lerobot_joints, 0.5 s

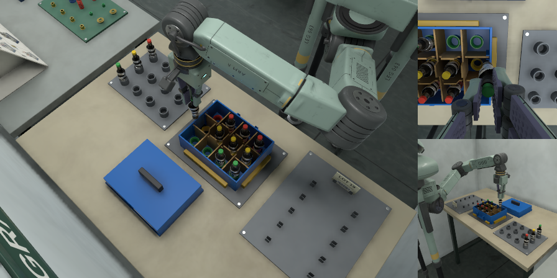R joints -22 111 70 102 65 103 -79, 597 -250 187, 0 0 -100, -13 -99 0, 11. Torso joints 583. Base. Camera 973 79 890, -38 -29 -88, -57 82 -2
{"j1.pos": -22.2, "j2.pos": 110.6, "j3.pos": 70.1, "j4.pos": 102.3, "j5.pos": 64.7, "j6.pos": 103.4, "j7.pos": -79.3, "grip.pos": 9, "t1.pos": 582.8, "forward.pos": 0.0, "left.pos": 0.0, "turn_left.pos": 0.0}

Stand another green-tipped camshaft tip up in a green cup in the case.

{"j1.pos": -31.0, "j2.pos": 107.0, "j3.pos": 69.4, "j4.pos": 103.0, "j5.pos": 68.0, "j6.pos": 105.2, "j7.pos": -70.5, "grip.pos": 0, "t1.pos": 583.2, "forward.pos": -0.2, "left.pos": 0.2, "turn_left.pos": 0.0}
